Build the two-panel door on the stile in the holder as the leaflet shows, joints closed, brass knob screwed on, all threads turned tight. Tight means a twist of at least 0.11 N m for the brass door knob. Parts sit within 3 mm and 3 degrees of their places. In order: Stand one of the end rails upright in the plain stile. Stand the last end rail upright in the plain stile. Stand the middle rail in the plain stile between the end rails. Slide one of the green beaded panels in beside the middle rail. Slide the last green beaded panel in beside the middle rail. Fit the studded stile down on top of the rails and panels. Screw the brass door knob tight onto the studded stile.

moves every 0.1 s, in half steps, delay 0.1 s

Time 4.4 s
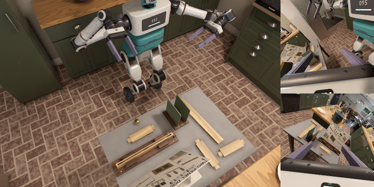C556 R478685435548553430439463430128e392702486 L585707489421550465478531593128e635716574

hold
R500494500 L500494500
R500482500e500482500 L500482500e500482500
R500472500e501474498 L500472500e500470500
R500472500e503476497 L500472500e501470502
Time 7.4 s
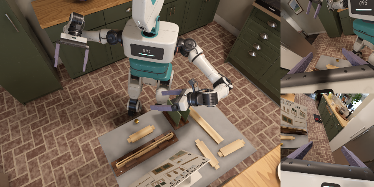C556 R400680410485553417407463493128e375698505 L513702372419550531551531581128e611711400

B522499471
R502498499 B514500481
B506500491
L502500501
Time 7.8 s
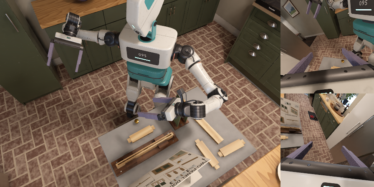C556 R391680411478553418407463501128e374697508 L501702364422550538557531576128e599710382

R502500501
hold
L500500500
hold
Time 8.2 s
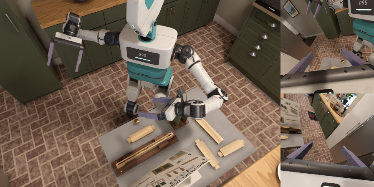C556 R391679411478553418407463501128e374697509 L501702364422550537557531576128e599711381

hold
L516510497502498493500
L536522494506496486500
L558536491510496476500
L572546489512494469500
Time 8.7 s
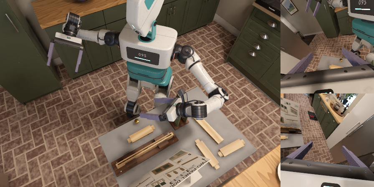C556 R391680411478553418407463501128e374697509 L505704364424553537557527578128e601710382

L580550487513494465500
L580548489513494465500
L580548489513492465500
L580548489513492465500e520480511
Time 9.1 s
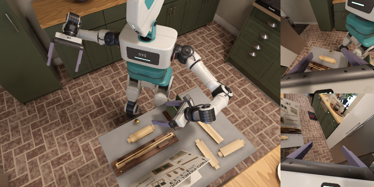C556 R391680411478553418407463501128e374697509 L521714361437567540557505582128e605707384

L582548488513494465500e520472511
L582548488511492466460e519466509
L582548488508492464460e517470509
L582546488506490465460e518470511
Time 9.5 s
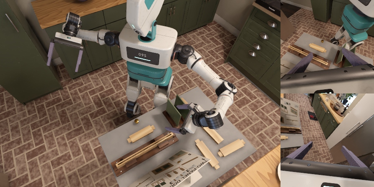C556 R391680411478553418407463501128e374697509 L539725358453577543550483585128e610702387

L581546486506490465500e516472512
L581546486504490465460e513474509
L581546486502488466477e514484511
L581546486500488465500e511492507
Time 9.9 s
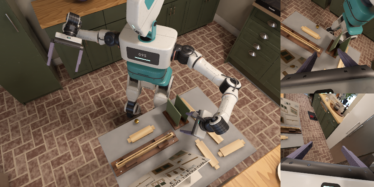C556 R391680411478553418407463501128e374697509 L557735355471585544537467587088e613696389

L581546486500488465500e508492506
Re499500496 L581544486500488465500e506488505
L583544486500488465500e504492505
L583544486498488465500e503500503
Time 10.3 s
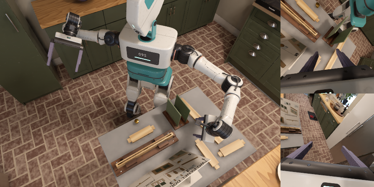C556 R391679411478553418407463501128e374697508 L575745352490590543519460589078e615693390

L583544486495488464500
L581544486494488464500
L581544486494488466500
L581542484492488467500
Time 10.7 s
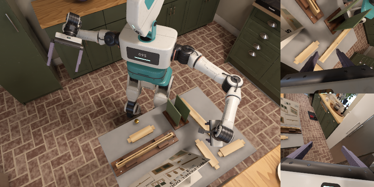C556 R391680411478553418407463501128e374697508 L593755349510591541500459591078e616694391

L581542484490488467500
L581542486488488466500
L583542484486488467500
L581542484486488467500
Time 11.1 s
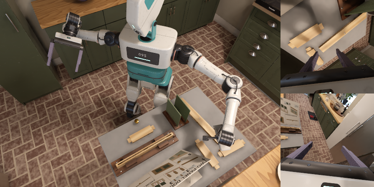C556 R391679411478553418407463501128e374697508 L611764346529589537481468593078e616696392

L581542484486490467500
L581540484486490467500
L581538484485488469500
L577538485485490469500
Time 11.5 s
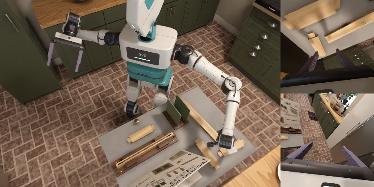C556 R391680411478553418407463501128e374697508 L629773342547582531467484593078e616699392

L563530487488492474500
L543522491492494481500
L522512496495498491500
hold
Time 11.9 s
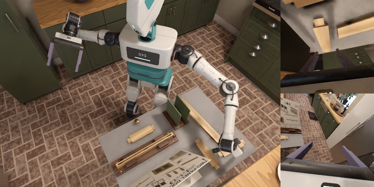C556 R391680411478553418407463501128e374697508 L643780340560575528459499591078e614703390

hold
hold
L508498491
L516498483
